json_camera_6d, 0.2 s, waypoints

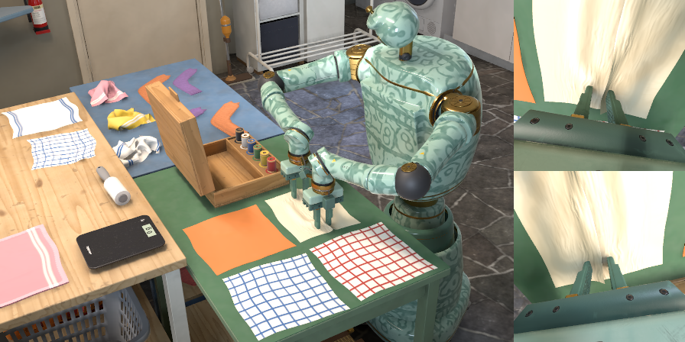R 137 70 2076, 4 86 51, -92 23 -31, 29. L 198 155 1933, 5 85 52, 92 -24 31, 26. Base. Camera 1966, -5 -85 -52
{"right": {"position": [0.137, 0.070, 2.076], "rotation": [0.383, 0.457, -0.803, -0.923, 0.230, -0.309], "gripper": 0.029}, "left": {"position": [0.198, 0.155, 1.933], "rotation": [-0.391, -0.465, 0.794, 0.919, -0.243, 0.310], "gripper": 0.026}, "base": [0.000, 0.000, 0.000]}

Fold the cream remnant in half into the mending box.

{"right": {"position": [0.135, 0.073, 2.077], "rotation": [0.383, 0.457, -0.803, -0.923, 0.222, -0.314], "gripper": 0.028}, "left": {"position": [0.196, 0.157, 1.933], "rotation": [-0.390, -0.461, 0.797, 0.920, -0.234, 0.315], "gripper": 0.029}, "base": [0.000, 0.000, 0.000]}
